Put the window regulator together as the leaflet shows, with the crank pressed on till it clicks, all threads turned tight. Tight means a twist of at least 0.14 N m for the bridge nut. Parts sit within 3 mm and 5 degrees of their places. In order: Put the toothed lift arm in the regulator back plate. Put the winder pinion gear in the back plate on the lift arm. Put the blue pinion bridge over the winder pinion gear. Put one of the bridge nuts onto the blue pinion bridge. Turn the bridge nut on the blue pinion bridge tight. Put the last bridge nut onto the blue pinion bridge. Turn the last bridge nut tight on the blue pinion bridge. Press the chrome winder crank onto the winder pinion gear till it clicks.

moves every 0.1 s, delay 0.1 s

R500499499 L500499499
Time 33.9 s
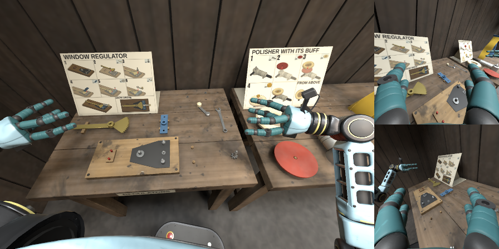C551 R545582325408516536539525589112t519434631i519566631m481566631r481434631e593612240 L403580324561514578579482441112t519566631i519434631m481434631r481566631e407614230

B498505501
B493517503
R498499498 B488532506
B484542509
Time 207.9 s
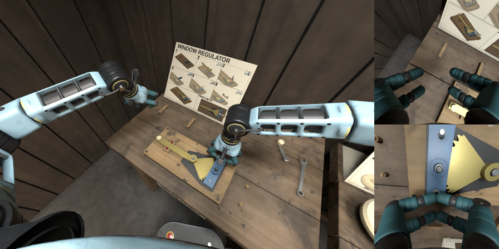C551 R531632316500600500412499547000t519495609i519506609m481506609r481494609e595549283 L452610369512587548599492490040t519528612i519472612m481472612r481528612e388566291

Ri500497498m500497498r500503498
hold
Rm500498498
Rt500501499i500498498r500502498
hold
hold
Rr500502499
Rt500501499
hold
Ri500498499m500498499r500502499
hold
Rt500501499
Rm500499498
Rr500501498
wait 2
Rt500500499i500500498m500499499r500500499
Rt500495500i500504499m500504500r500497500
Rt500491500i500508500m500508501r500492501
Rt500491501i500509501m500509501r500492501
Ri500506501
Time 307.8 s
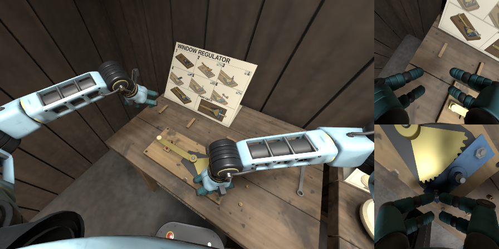C551 R518634289500600500595500530006t519489609i519511609m481511609r481488609e593563285 L452610369512587548599492490040t519528612i519472612m481472612r481528612e389567291

R498508499500517500500
R493505497500546500500
R491504498499564500500
R490503500499571500500
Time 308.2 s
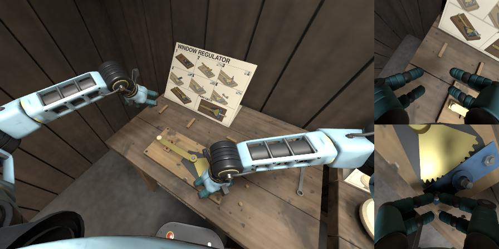C551 R518636289499600501596500526006t519489608i519511608m481511609r481488609e593565285 L452610369512587548599492490040t519528612i519472612m481472612r481528612e389567292

R490503502499572500500t500500502
R491503504499572500500e491514502
R492503507500572500500i500500502
R494503508500573500500
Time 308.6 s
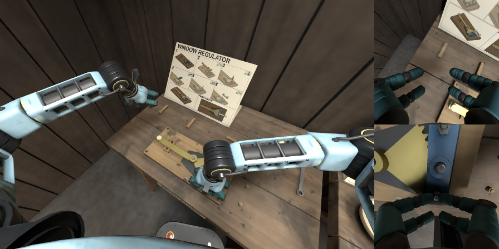C551 R514636290500600500583500445007t519488609i519512608m481511609r481488609e590570285 L452610369512587548599492490040t519528612i519472612m481472612r481528612e389567292

R496502509500573501500
R498501509500568501500
R500497506500548501500i500498500
R500493502500521500500
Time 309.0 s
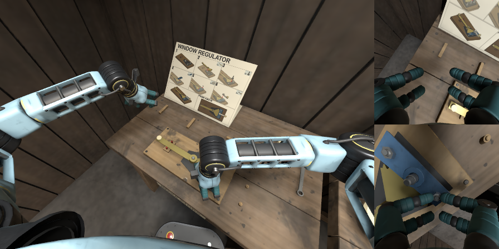C551 R512636293500600500512500401009t519488610i519513610m481511609r481488609e588575285 L452610369512587548599492490040t519528612i519472612m481472612r481528612e389566291

R501493496500484500500t499502499i500497499
R501495492500455500500i500497499
R503498489500437500500t500500499i500499499
R505499489500431500500i500500499
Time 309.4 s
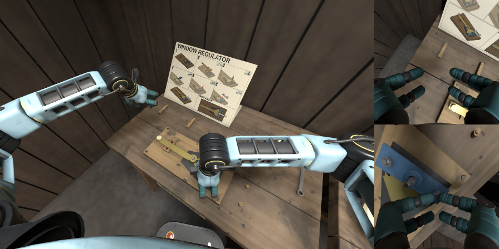C551 R512634292500600500525500403005t518489609i519511610m481511609r481488609e588573285 L452610369512587548599492490040t519528612i519472612m481472612r481528612e389566291

R508500490500429500500
R509500492500429500500i500501500
R511500494500429500500e507483499
R512500496500429500500
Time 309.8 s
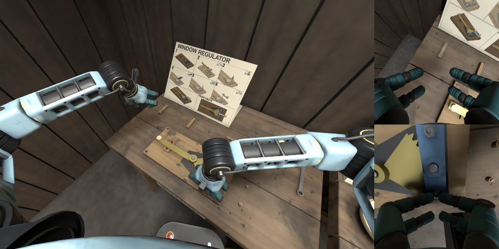C551 R514634289500600500585500447006t519489609i519511609m481511609r481488609e590570285 L452610369512587548599492490040t519528612i519472612m481472612r481528612e389566291

R512499499500429500500
R511499501500434500500
R508500501500454500500
R504500500500477500500
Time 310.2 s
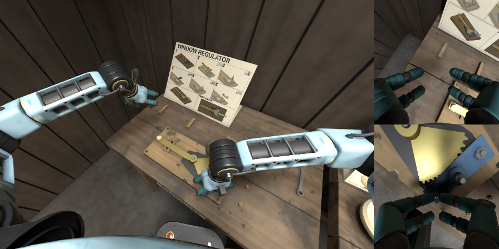C551 R518634289500600500595500530006t519489609i519511609m481511609r481488609e593564284 L452610369512587548599492490040t519528612i519472612m481472612r481528612e389566291

hold
hold
R500500499500500500500
hold
hold
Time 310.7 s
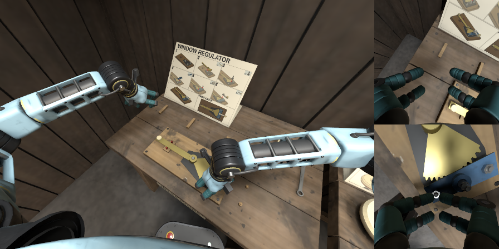C551 R519634289500600500587500549006t519489609i519511609m481511609r481488609e594563284 L452610369512587548599492490040t519528612i519472612m481472612r481528612e389566291

R501504499
R500508499500504499500
R497508498500524499500
R493505497500547499500
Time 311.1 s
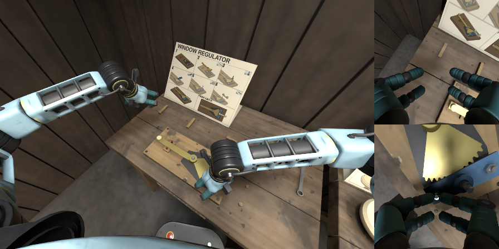C551 R519636289500600500589500546006t519489608i519511609m481511609r481488609e594564284 L452610369512587548599492490040t519528612i519472612m481472612r481528612e389567291

R491504498500563500500
R490503500500570500500
R490503502500571500500t500499502e491515502
R490502504500572500500e491514502
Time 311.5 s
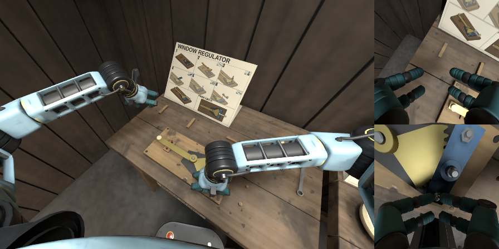C551 R516636289501600500597500474007t519489608i519512609m481511609r481488609e591569285 L452610369512587548599492490040t519528612i519472612m481472612r481528612e389567292

R492502506500572501500i500499501e493514500
R494502508500572501500
R496502509500571500500t500501501
R498501509500567500500
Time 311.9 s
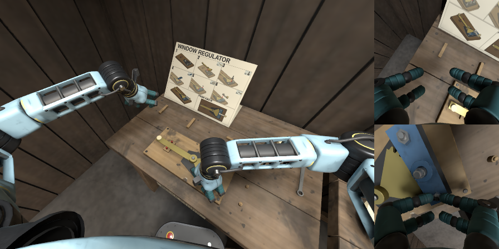C551 R513636292501600500532500405009t519487610i519512609m481511609r481488609e588575285 L452610369512587548599492490040t519528612i519472612m481472612r481528612e389567292

R499497506500547500500
R500493502500521501500t500502500i500498500
R501493496500484501500
R502496492500455500500t499502499i500498499
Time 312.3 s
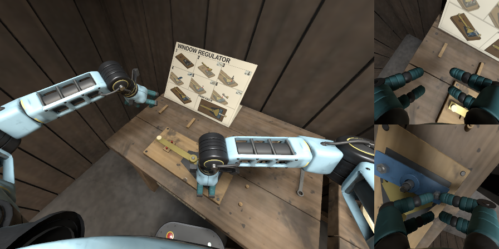C551 R512635293500600500494500400007t519488611i519512610m481511609r481488609e588577284 L452610369512587548599492490040t519528612i519472612m481472612r481528612e389566291

R503498489500436500500t500500499
R505499489500430500500i500500499
R507499490500429500500i500501500
R509500492500429500500
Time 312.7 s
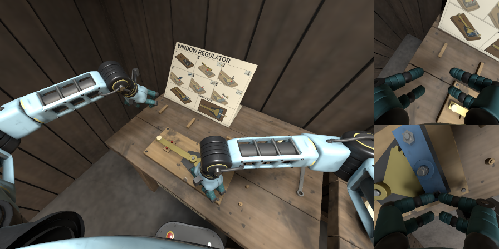C551 R513634290500600500564500423005t519489609i519511609m481511609r481488609e589573285 L452610369512587548599492490040t519528612i519472612m481472612r481528612e389566291

R511500494499430500500
R512500496499430500500e509484498
R512500499500429500500e509482498
R511500501500433500500
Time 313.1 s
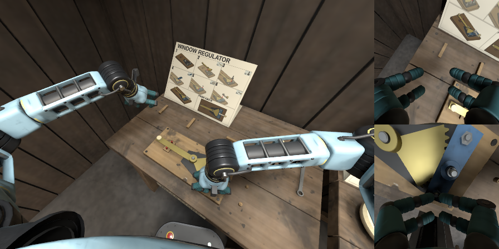C551 R517634289501600500600499499006t519489609i519511609m481511609r481488609e591568285 L452610369512587548599492490040t519528612i519472612m481472612r481528612e389567291

R508504501500453500500
R504508500499480500500
R498507498500517500500
R494505497500547500500
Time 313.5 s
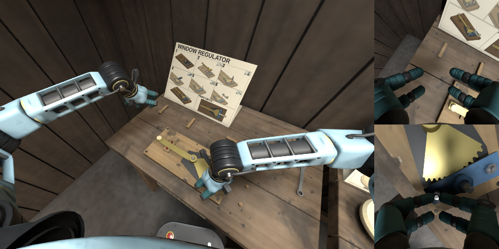C551 R519636289500600500588500547006t519489608i519511609m481511609r481488609e593565284 L452610369512587548599492490040t519528612i519472612m481472612r481528612e389567291

R491504498500565500500
R490504500500571500500t500499502
R490504502500572500500
R491503504500572500500t500498502
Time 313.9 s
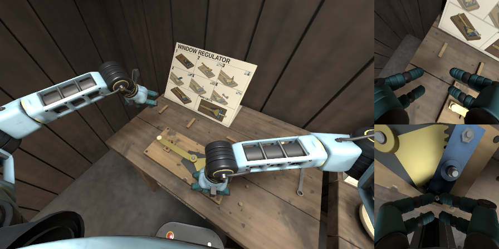C551 R516636289500600500597500474006t519490608i519512609m481511609r481488609e591569285 L452610369512587548599492490040t519528612i519472612m481472612r481528612e389567292

R492503506500572500500t499498503i500499501
R494503508500572501500e494514499
R496502509500573501500
R497501509500569501500
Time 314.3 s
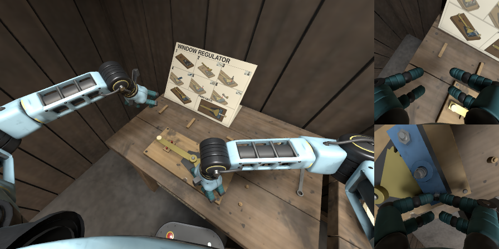C551 R513636292501600500543500410008t518487610i519512608m481511609r481488609e588575285 L452610369512587548599492490040t519528612i519472612m481472612r481528612e389567291

R499498506500548500500t500501500
R500494502500521500500
R500494497500484500500
R501496492500455501500
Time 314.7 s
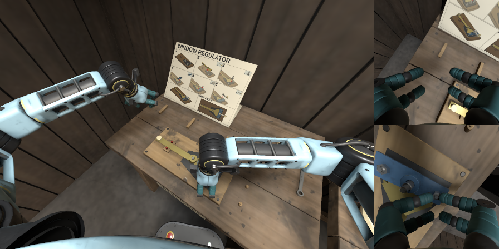C551 R512635293501600500499500400007t518488610i519511610m481511609r481488609e588577284 L452610369512587548599492490040t519528612i519472612m481472612r481528612e389566291

R503498489500437500500t500501499
R506499489500431500500
R508500490500429500500
R509500492499429500500
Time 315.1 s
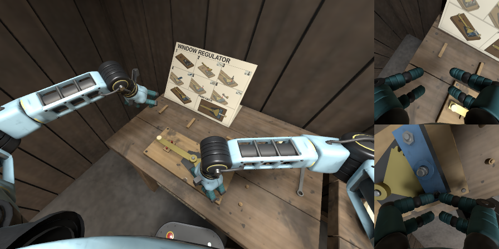C551 R513634290500600500563500423006t518489609i519511610m481511609r481488609e589574285 L452610369512587548599492490040t519528612i519472612m481472612r481528612e389566291

R511499494499429500500
R511499496500429500500
R512500499500429500500
R511500501500433500500e508485498
